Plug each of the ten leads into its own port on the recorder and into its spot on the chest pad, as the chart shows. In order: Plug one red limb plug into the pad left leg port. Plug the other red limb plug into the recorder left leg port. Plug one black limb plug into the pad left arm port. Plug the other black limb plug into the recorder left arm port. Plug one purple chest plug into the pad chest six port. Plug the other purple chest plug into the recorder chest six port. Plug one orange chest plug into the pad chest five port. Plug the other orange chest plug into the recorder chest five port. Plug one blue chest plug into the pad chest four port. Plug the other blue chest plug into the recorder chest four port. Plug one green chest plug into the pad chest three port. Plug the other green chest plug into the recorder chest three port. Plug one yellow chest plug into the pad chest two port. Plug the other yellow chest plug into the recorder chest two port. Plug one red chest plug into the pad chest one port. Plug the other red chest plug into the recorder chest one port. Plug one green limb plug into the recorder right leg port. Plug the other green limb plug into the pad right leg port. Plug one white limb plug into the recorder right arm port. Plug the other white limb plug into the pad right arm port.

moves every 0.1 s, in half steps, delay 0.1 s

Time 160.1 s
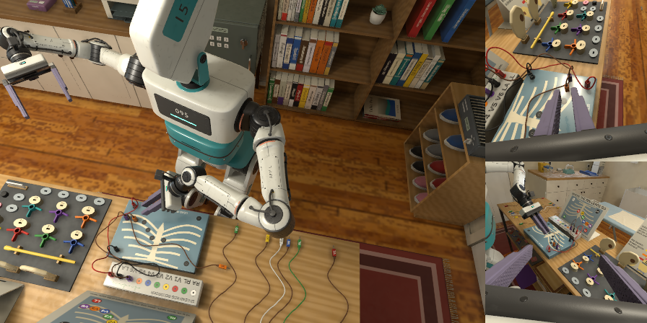C557 R344698428550544426417500444128e359711515 L419754365428569487482500598020e527691331

L547440489503502486500
L566464481504502478500
L580486476504504472500
L590500473505506466500e562460527
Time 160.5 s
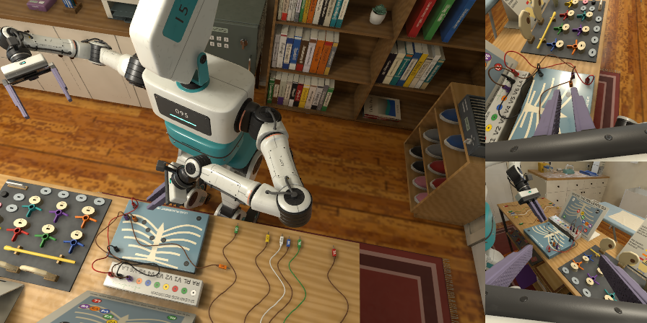C557 R344698428550544426417500444128e359711515 L429741362435576489483500599020e538675334

L597506469505506464500e560470527
L601508467505506462500
L603508468507506462500
L601508467505504462500
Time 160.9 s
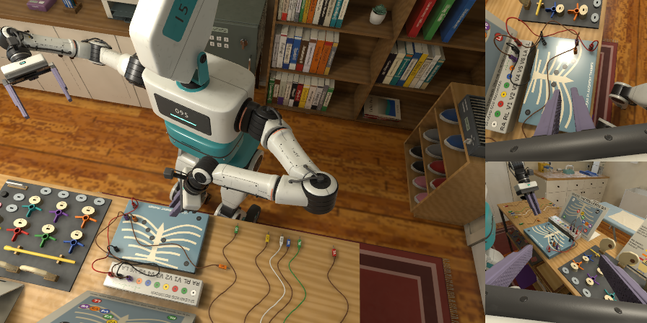C557 R344698428550544426417500444128e359711515 L450741356456589494488501599020e551669340

L601510467503504462500
L601516467503506462500e521498514
L603522468503506462500e515500511
L601528467503504460500e512504505
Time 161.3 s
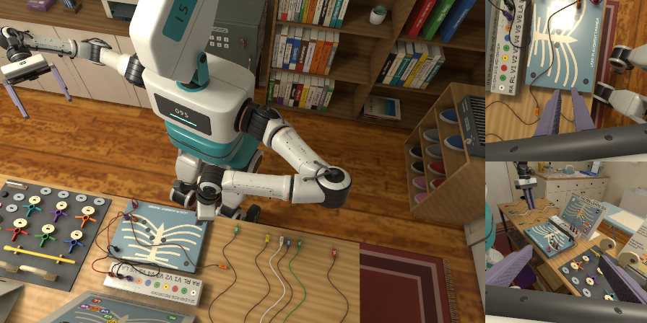C557 R344698428550544426417500444128e359711515 L472743349480598498492500600020e559669344

L601532465503504460500e508504503
L601532465501506462500
L601530465501506462500
L599530465501504462500
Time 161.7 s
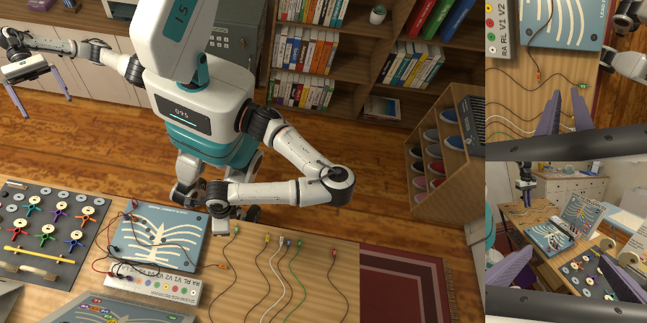C557 R344698428550544426417500444128e359711515 L493749343508600501496500600020e563671346

L599532465499506462500
L593536469499506460500e493504491
L582542472499506462500
L562546477499504466500
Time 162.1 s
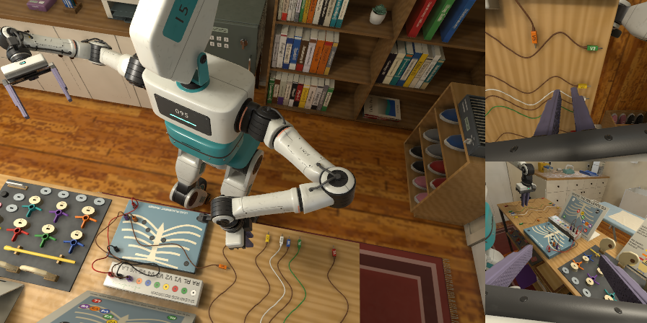C557 R344698428550544426417500444128e359711515 L514755336534594501500499600020e563674345

L541548485498504470500
L523540494498504478500
L508528499499502488500
L502514500498502494500
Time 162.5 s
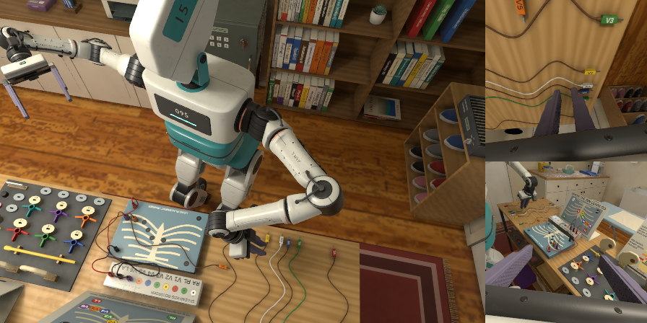C557 R344698428550544426417500444128e359711515 L524765333554584499503500600020e555676340

hold
L500500500
hold
hold
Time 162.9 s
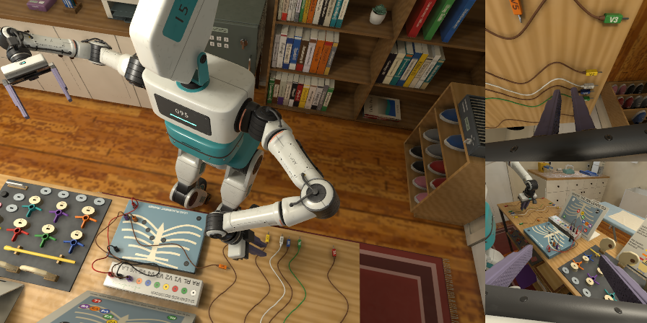C557 R344698428550544426417500444128e359711515 L524767333556583498504500600020e553677339

L492490497
L482478495500502500500
L467462489500504500500
L451448484500506498500
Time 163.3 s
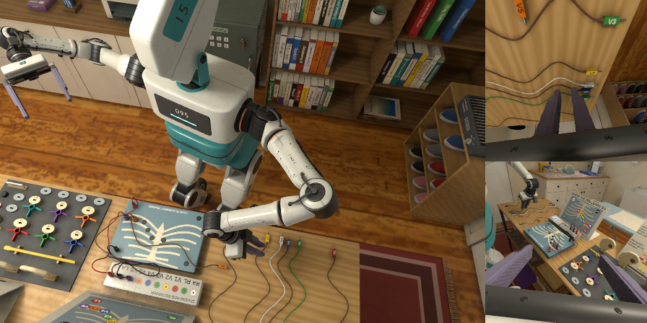C557 R344698428550544426417500444128e359711515 L521764332556583497505500600020e552676339

L439440481500508498500
L431444479500508498500e437464489
L426468476500508498500
L424496476500510498500
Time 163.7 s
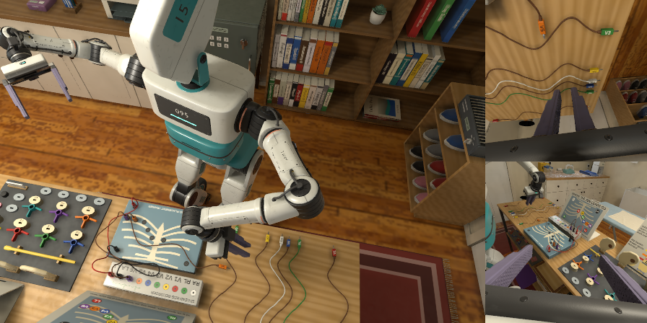C557 R344698428550544426417500444128e359711515 L508752327557582494511500599020e541669336

L425530478500510498500
L433552479500508498500
L449562484498508500500
L467562489498508500500
